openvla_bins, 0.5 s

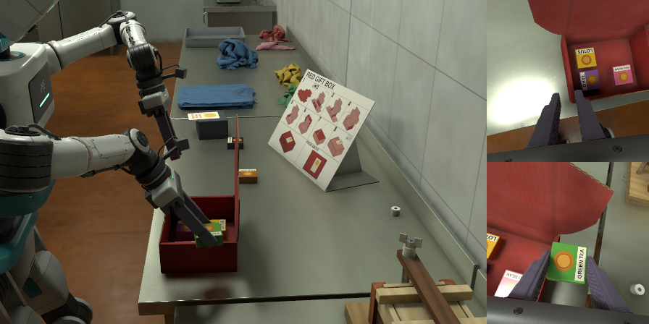R -78 153 1217, 57 71 42, 18 39 -90, 57. L -177 -22 1454, 29 92 26, 1 27 -96, 25. Base. Camera 750, -1 -92 -40

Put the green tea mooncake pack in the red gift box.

130 100 194 128 153 139 108 193 96 177 103 129 146 1 128 128 128
